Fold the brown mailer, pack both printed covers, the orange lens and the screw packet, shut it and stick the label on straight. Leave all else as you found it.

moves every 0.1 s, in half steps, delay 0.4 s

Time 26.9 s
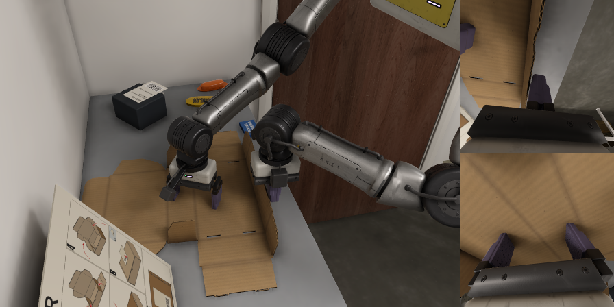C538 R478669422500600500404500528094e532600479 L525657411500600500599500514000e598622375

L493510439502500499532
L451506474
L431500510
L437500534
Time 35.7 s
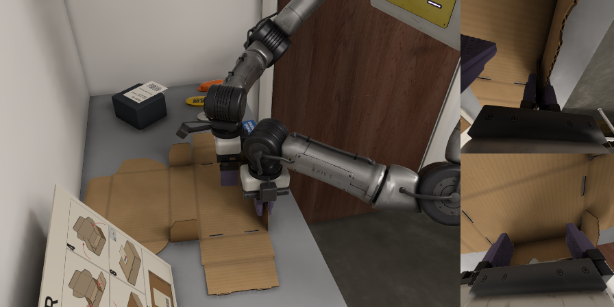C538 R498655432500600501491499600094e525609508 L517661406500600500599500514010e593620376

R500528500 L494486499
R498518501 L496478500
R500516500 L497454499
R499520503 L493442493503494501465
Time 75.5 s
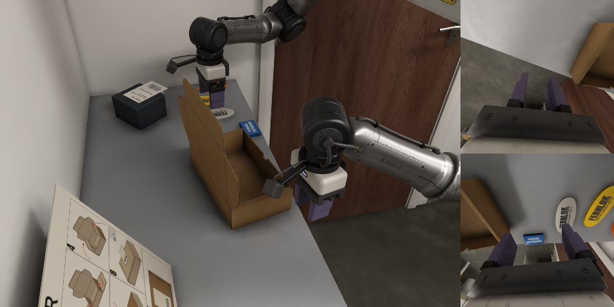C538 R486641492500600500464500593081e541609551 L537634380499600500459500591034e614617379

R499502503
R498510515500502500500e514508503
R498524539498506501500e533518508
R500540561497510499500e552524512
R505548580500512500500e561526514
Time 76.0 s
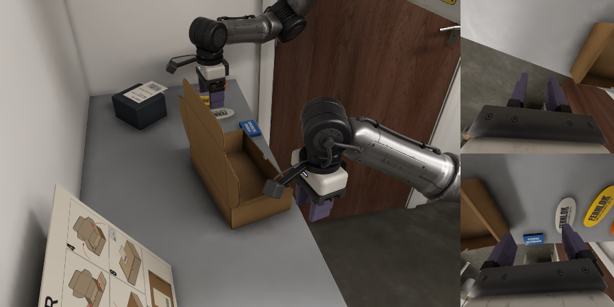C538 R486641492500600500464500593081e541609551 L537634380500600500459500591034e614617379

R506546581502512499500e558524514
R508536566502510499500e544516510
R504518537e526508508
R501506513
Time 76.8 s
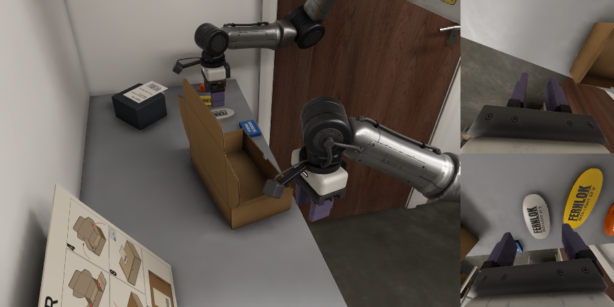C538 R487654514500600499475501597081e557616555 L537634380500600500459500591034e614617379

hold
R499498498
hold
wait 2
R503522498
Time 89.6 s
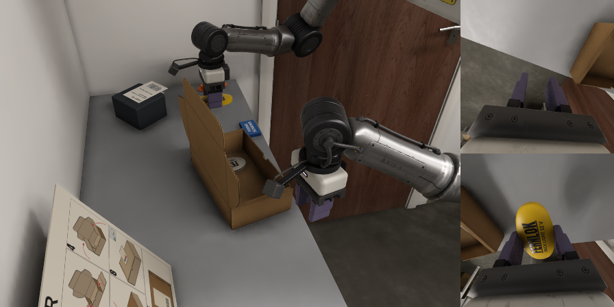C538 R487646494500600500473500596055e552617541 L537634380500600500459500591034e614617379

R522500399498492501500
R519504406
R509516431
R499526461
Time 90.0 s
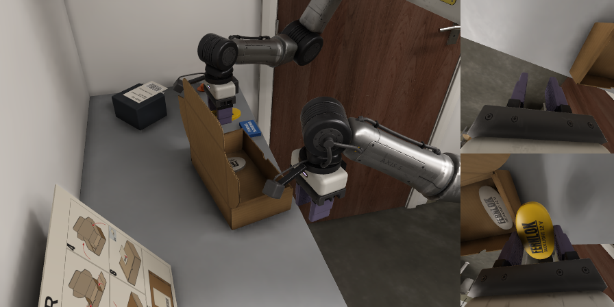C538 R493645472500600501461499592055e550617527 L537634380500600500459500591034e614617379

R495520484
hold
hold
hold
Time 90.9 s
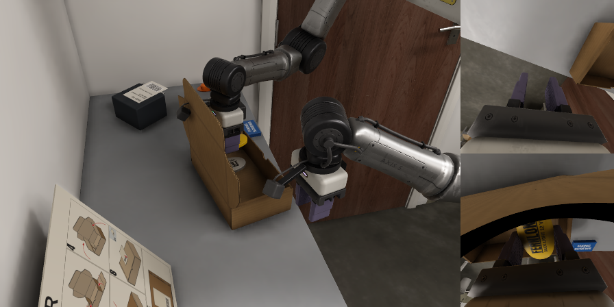C538 R496649450499600500458500591055e549616511 L537634380500600500459500591034e614617379

R500560500500500500500
R500550500
R500534500500500500510
R498516501500500500509
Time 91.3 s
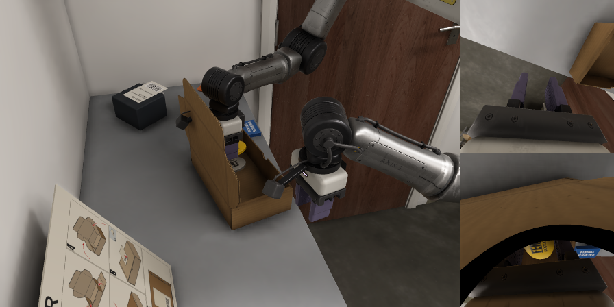C538 R495656450500600500458500591054e550616511 L537634380500600500459500591034e614617379

hold
hold
hold
hold
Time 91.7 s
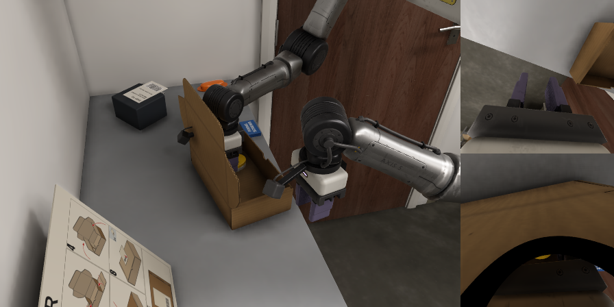C538 R495666450500600500458500591054e551616510 L537634380500600500459500591034e614617379

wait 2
R502472499
R503442501
R502418503
R505410511502500499460
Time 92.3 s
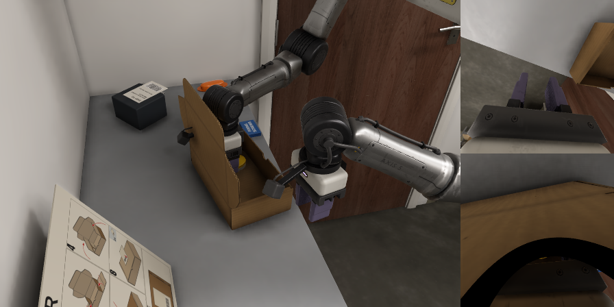C538 R495666450500600500458500591063e551616510 L537634380500600500459500591034e614617379

R505422542506502501460
R504446571510502501460
R506470578511502503500
R505486565510502501460
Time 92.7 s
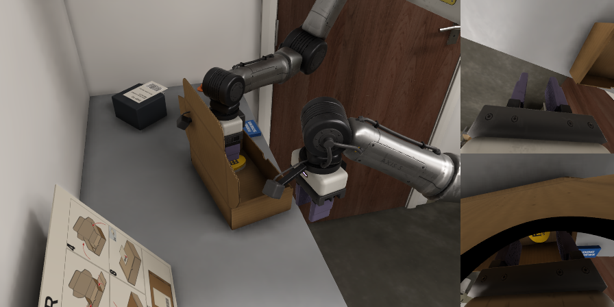C538 R496652451500600500458500591063e550616511 L537634380500600500459500591034e614617379

R503496538507500500460
R500498512503500501463
R500500500500500500500
hold
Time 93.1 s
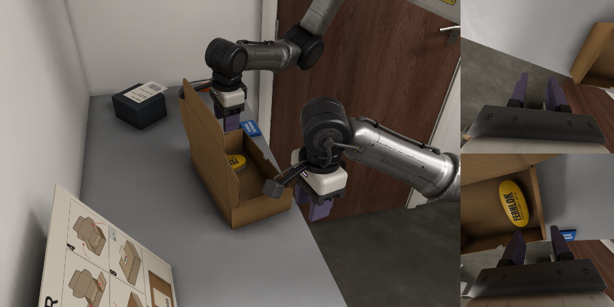C538 R497642465498600506460493591042e550617520 L537634380500600500459500591034e614617379

hold
hold
hold
R498502504
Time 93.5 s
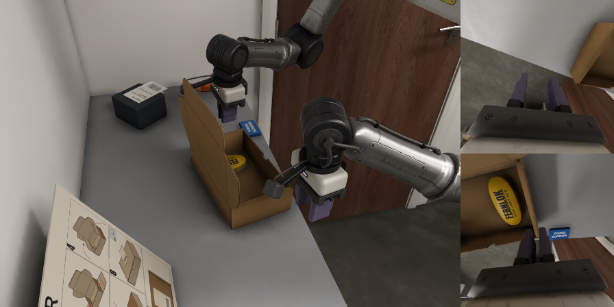C538 R497641467498600508459492591006e550617523 L537634380500600500459500591034e614617379

R493506519
R483514548501502502500e510504524
R472524583504504502500e522510536
R466532615507504503500e529512548
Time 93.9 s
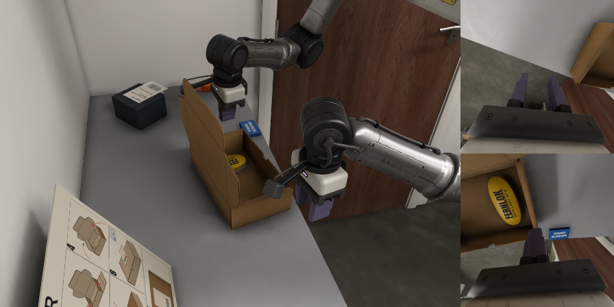C538 R497641468498600508459492591000e550617523 L537634380500600500459500591034e614617379

R462534648510504505500e535512561
R466532676514506508500e542510568
R475526695519504507500e546506570
R486518702522502505500e546502570
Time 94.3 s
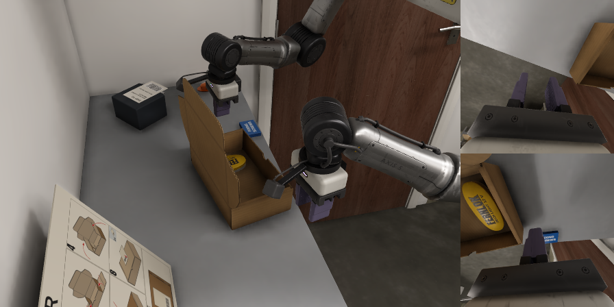C538 R492645481497599510461490592000e552618528 L537634380500600500459500591034e614617379

R494508696524502504500e544498567
R503498679525502503500e539496558
R510492649523500502500e532494548
R511490606517500501500e524494535
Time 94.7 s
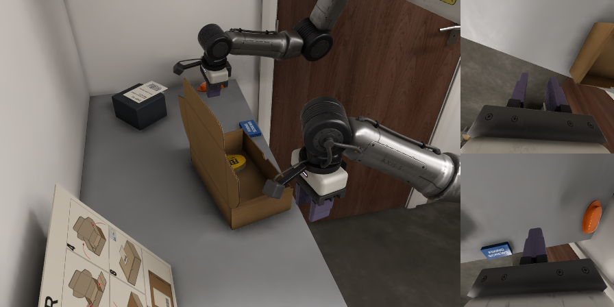C538 R486652520493598521465478591000e561620542 L537634380500600500459500591034e614617379

R506492560512500500500e514496519
R502496522
hold
hold
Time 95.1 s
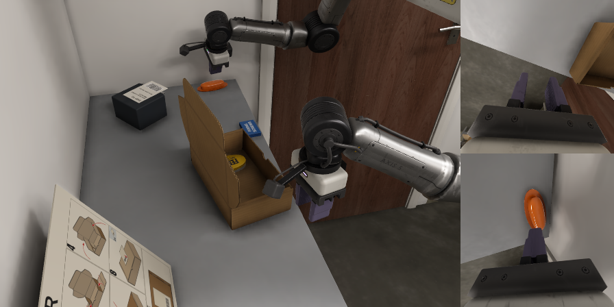C538 R487651556492593537466463586000e569619555 L537634380500600500459500591034e614617379

R500524500
R500546500
R502552499
R499548498
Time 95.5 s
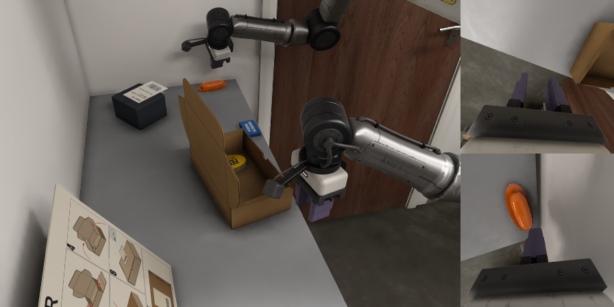C538 R488650561492591540466460585000e571619558 L537634380500600500459500591034e614616379

R499536498
R501522497
R503510489
R505504478
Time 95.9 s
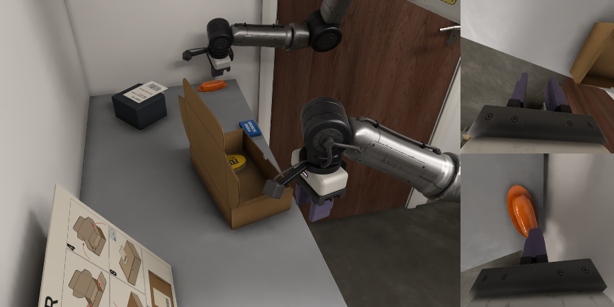C538 R488660561492591540466460585000e572619556 L537634380500600500459500591034e614616379

R509504469
R509504469
R507504470
R508502471499500498540
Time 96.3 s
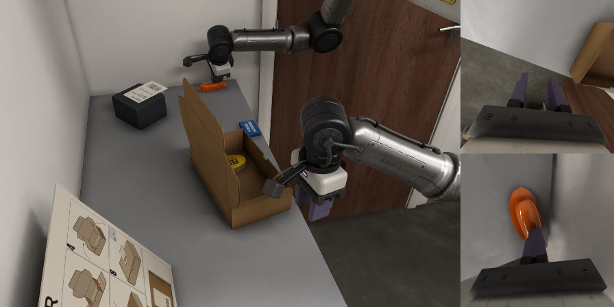C538 R488663560492591540466459585000e572620555 L537634381500600500459500591034e614616379

R506490480496500498540
R499476491492500498540
R491472496482500497540
R490480495471500495540
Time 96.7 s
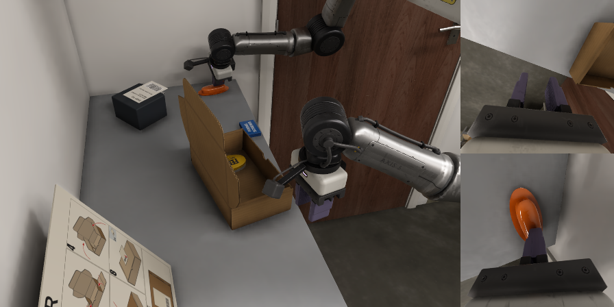C538 R489663553491591540466459585000e573621552 L537634380500600500459500591034e614616379

R489486490461500491540
R486488490459500490540
R486488492465500493540
R491492494475500494540
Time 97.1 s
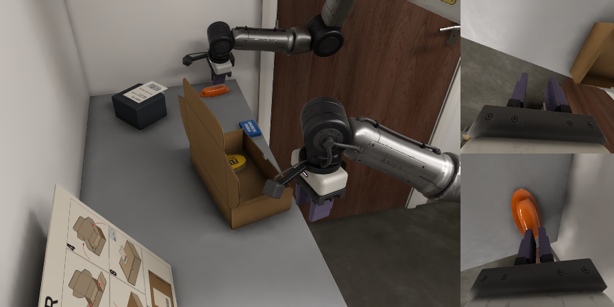C538 R488659551493595530465469589014e572621551 L537634380500600500459500591034e614617379

R498496497486500497500
hold
hold
R500500500
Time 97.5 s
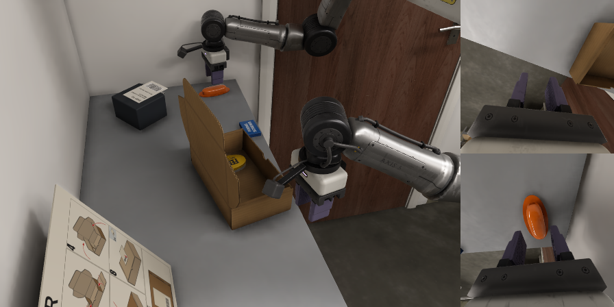C538 R486656549499600504464496593050e568620550 L537634380500600500459500591034e614616379

R500502500
R499518503
R500536504
R502544503
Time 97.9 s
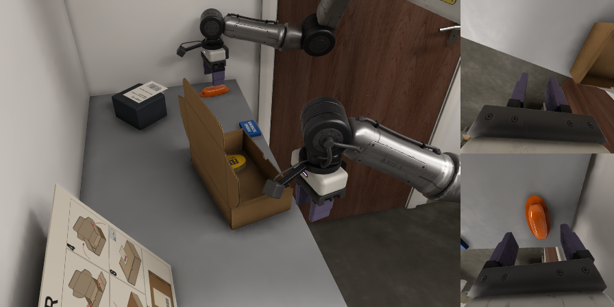C538 R486656549500600500464500593076e567620550 L537634380500600500459500591034e614616379

R501546502
R500540500
R500528500
R500514500
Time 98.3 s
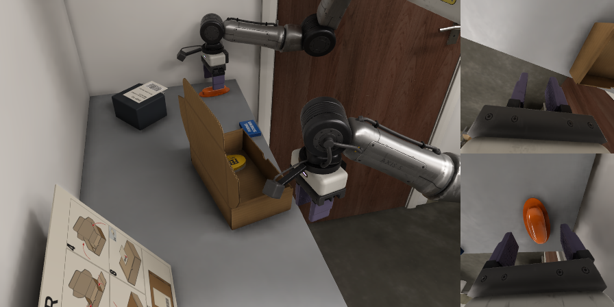C538 R486661550500600500464500593076e567620550 L537634380500600500459500591034e614616379

hold
hold
R500500500500500500460
R500500500500500500460
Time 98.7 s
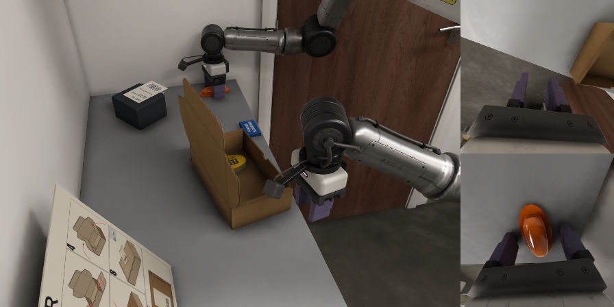C538 R486669550500600500464500593076e567620549 L537634380500600500459500591034e614616379

R500500500500500500460
R500500500500500500460
R500500500500500500460
R500500500500500500460
R500500500500500500490
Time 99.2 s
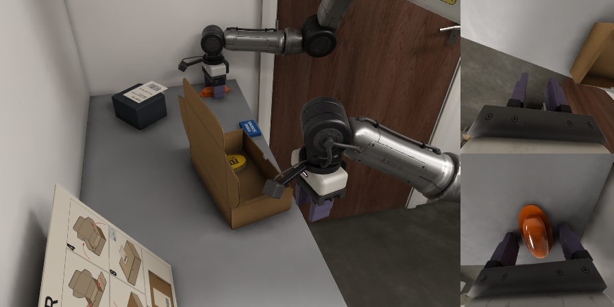C538 R486669550500600500464500593069e567621549 L537634380500600500459500591034e614616379

R500500500500500500490
R500500500500500500490
hold
hold
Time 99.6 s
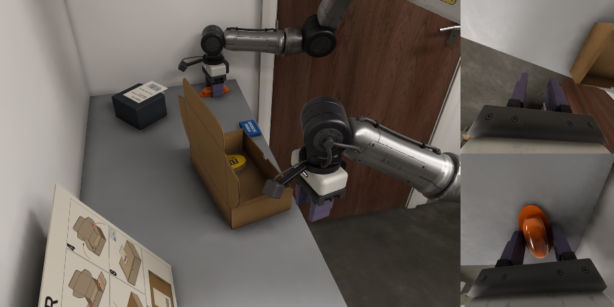C538 R486669550500600500464500593049e567621549 L537634380500600500459500591034e614616379

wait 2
R500472500
R500442500
R500420493
R501414478
R505434447e490504473
R508462418500498500500e495510454
R510484398
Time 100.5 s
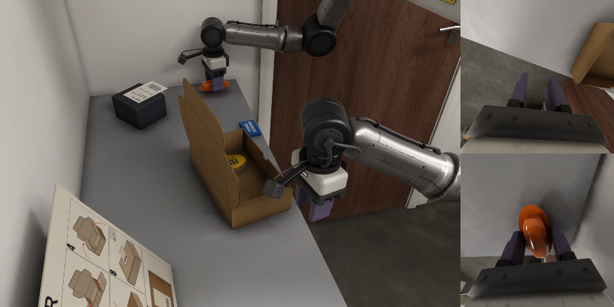C538 R486661550500600500464500593049e568620550 L537634380500600500459500591034e614616379

R511492397500498500500
R511494399
R510494398499498498500
R510494395
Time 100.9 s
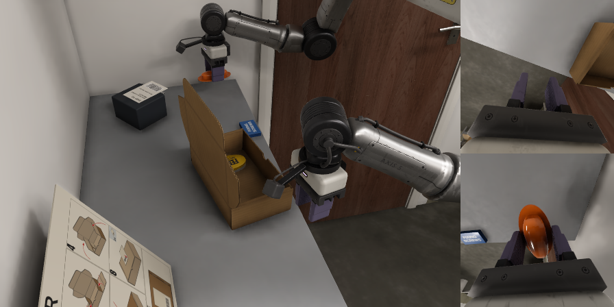C538 R487648536499600500464500593049e566621545 L537634380500600500459500591034e614617379

R511494399500498500500
R509496412
R507496428
R506496445
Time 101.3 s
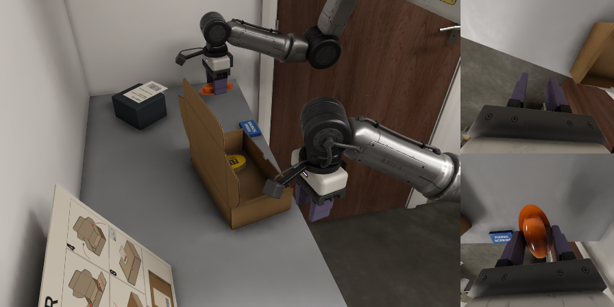C538 R489647513500600500463500593049e566623533 L537634380500600500459500591034e614617379

R503498463
R501500483500498500500
hold
hold
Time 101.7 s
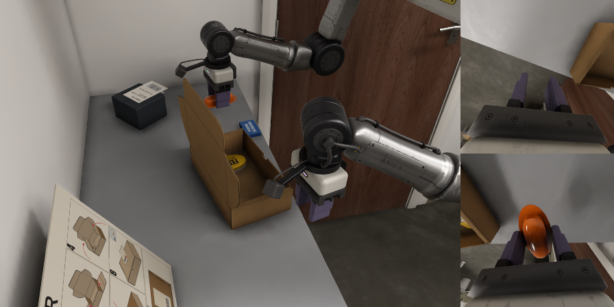C538 R491646495500600500462500592049e565623522 L537634380500600500459500591034e614617379

hold
hold
R501500497
R501498483
R500496455e488494484
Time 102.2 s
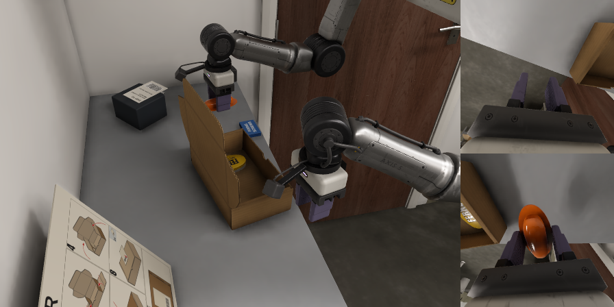C538 R492646492500600500461500592049e565622519 L537634380500600500459500591034e614617379

R500494425500498500500e477490481
R502490400500496500500e466488476
R510490383497496499500e462484469
R522490371497496499500e461480468
R530490371e460478466
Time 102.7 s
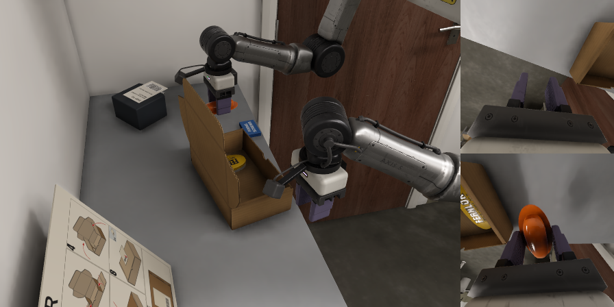C538 R492646485500600500461500592049e564622517 L537634380500600500459500591034e614617379

R537494381500498500500e463478467
R538498399e469480470
R537502419e476482477
R531502441e482486486
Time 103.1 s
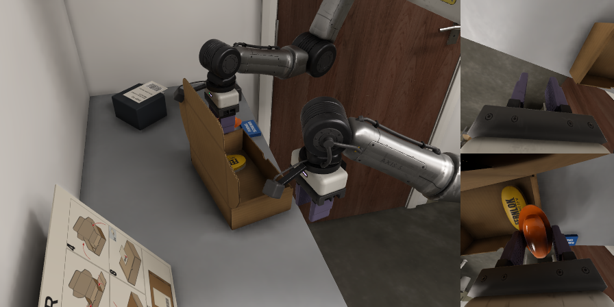C538 R495643459500600500458500591049e556618511 L537634380500600500459500591034e614617379

R521502466e488490491
R509502485e496496498
Re498500501
hold
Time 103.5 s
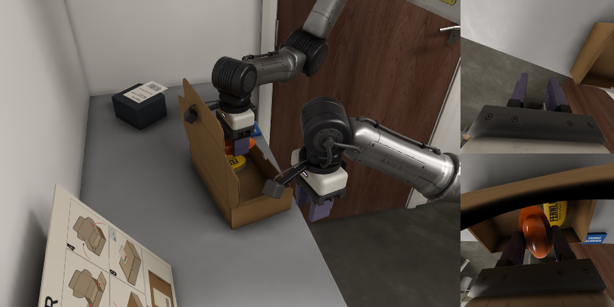C538 R503643438500600501458499591049e549614504 L537634380500600500459500591034e614617379

R498498501500502500500
hold
R496512498
R489530493
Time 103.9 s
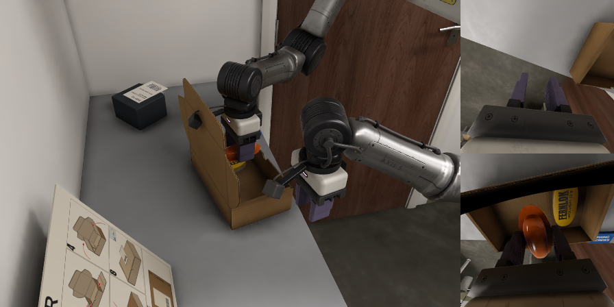C538 R505644435500600500458500591049e548613503 L537634380500600500459500591034e614617379

R489550493
R495568496
R500574500
R502572499
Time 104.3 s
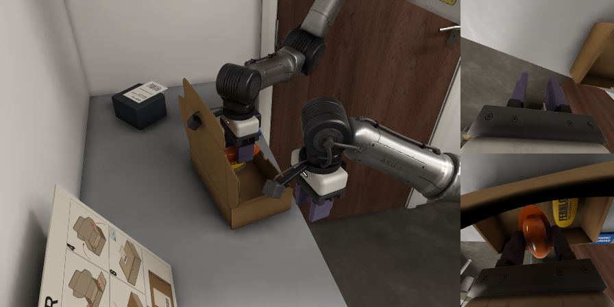C538 R504646435500600500459500591049e548613503 L537634380500600500459500591034e614617379

R500558500
R500540500498498501510
R500522500498500501509
R500510500500500500500
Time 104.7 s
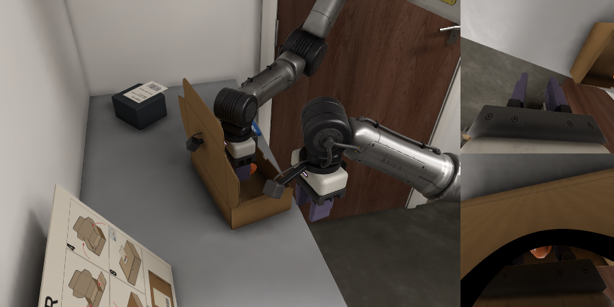C538 R503660434500600500459500591049e548613502 L537634380500600500459500591034e614617379

hold
hold
hold
hold
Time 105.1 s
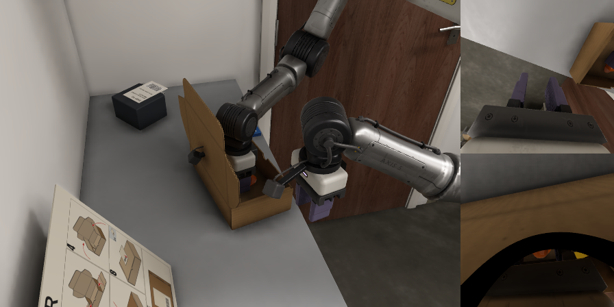C538 R503668434500600500458500591049e549613501 L537634380500600500459500591034e614617379

hold
R500470500
R501436502
R501412502
R504406507500504500513
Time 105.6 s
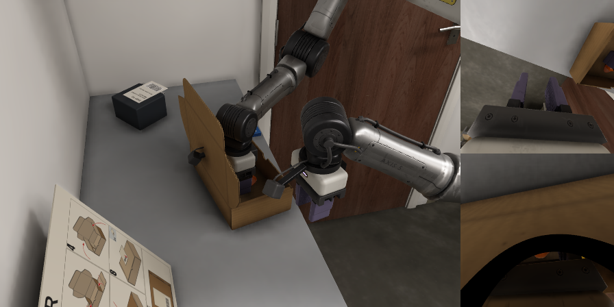C538 R503668434500600500458500591058e549613501 L537634380500600500459500591034e614617379

R506422532500518500500
R504450563502536499500
R492472585502550499500
R476478590500556500500
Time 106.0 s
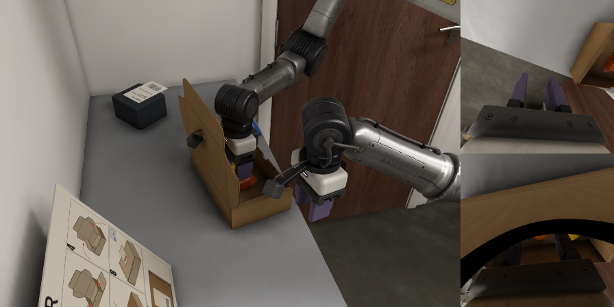C538 R503654434500600500458500591058e549613502 L537634380500600500459500591034e614617379

R464478590500558500500
R460478591502560499500e502506537
R457476590502560499500
R458476587502558499500
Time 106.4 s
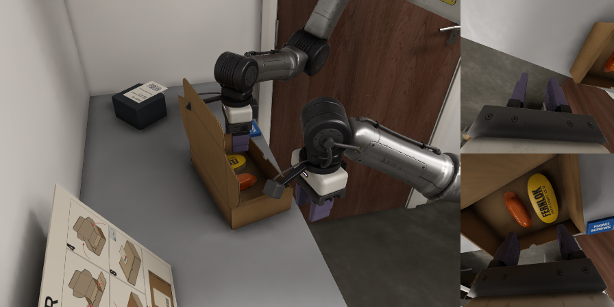C538 R502643448500600500486500599071e552616509 L537634380500600500459500591034e614617379

R469482583500558500500e486498553
R486492577500558500500e485496578
R513506570502558499500e512506568
R539520558500558500500e546518547
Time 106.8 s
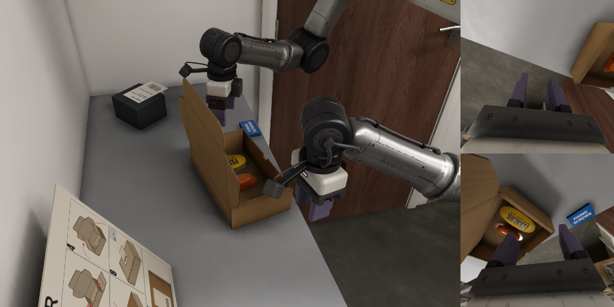C538 R493638468500600500531500595071e553618517 L537634380500600500459500591034e614617379

R562534546500558500500e577528530
R576540543500558500500e597528515
R575544538500554500500e600524509
R565546533502546499500e590516508
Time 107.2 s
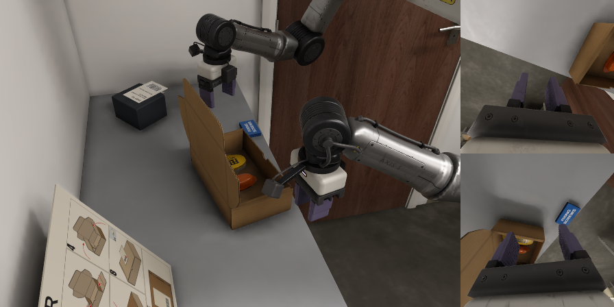C538 R493637484500600500569500572071e552618530 L537634381500600500459500591034e614617379

R543548520502530499500
R521546511500514500500
R508528505500506500500
R503508501
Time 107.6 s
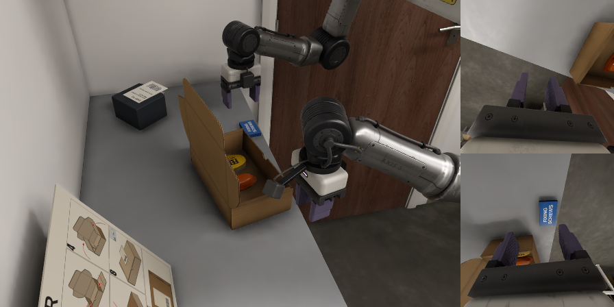C538 R508646493500600500593500538071e572624535 L537634380500600500459500591034e614617379

hold
hold
R503520493
R504542488500498500500
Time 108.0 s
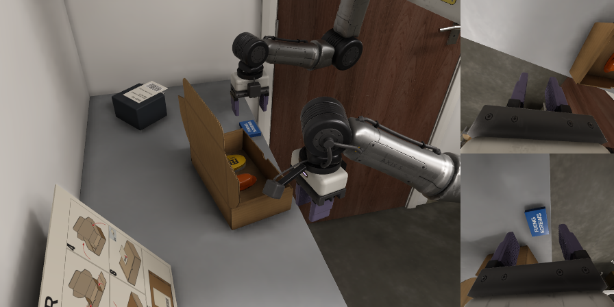C538 R513653496500600500596500527071e582625535 L537634380500600500459500591034e614617379

R507556489
R505556492
R502546496
R502534499
R500518500
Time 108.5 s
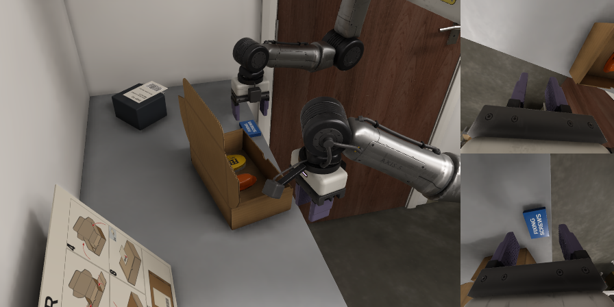C538 R513658494500600500596500528071e583625535 L537634380500600500459500591034e614617379

hold
hold
R500500500500500500460
R500500500500500500460
